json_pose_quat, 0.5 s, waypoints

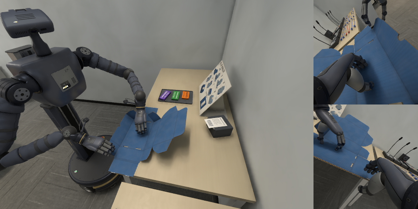R 422 -167 42, 33 19 -92, 94 1 34, 52, tips 15 13 125, 21 80 126, 4 80 125, -12 81 122, -28 83 109. L 526 44 17, 6 1 -100, -25 97 -1, 54, tips 15 -11 124, 21 -80 125, 4 -81 125, -12 -81 122, -27 -83 109. Base. Camera 879 -510 721, -29 73 -62, 94 33 -6
{"right": {"position": [0.422, -0.167, 0.042], "rotation": [0.056, 0.678, 0.709, 0.186], "gripper": 0.052, "thumb": [0.015, 0.013, 0.125], "index": [0.021, 0.080, 0.126], "middle": [0.004, 0.080, 0.125], "ring": [-0.012, 0.081, 0.122], "little": [-0.028, 0.083, 0.109]}, "left": {"position": [0.526, 0.044, 0.017], "rotation": [0.031, -0.126, 0.992, -0.001], "gripper": 0.054, "thumb": [0.015, -0.011, 0.124], "index": [0.021, -0.080, 0.125], "middle": [0.004, -0.081, 0.125], "ring": [-0.012, -0.081, 0.122], "little": [-0.027, -0.083, 0.109]}, "base": [0.000, 0.000, 0.000]}

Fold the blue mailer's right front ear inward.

{"right": {"position": [0.427, -0.166, 0.040], "rotation": [0.053, 0.676, 0.711, 0.187], "thumb": [0.015, 0.014, 0.125], "ring": [-0.012, 0.082, 0.122], "little": [-0.027, 0.083, 0.109]}, "left": {"position": [0.526, 0.047, 0.003], "rotation": [0.029, -0.125, 0.992, -0.007], "gripper": 0.036, "thumb": [0.015, -0.018, 0.124], "index": [0.021, -0.077, 0.125], "middle": [0.004, -0.079, 0.125], "little": [-0.028, -0.083, 0.109]}, "base": [0.000, 0.000, 0.001]}
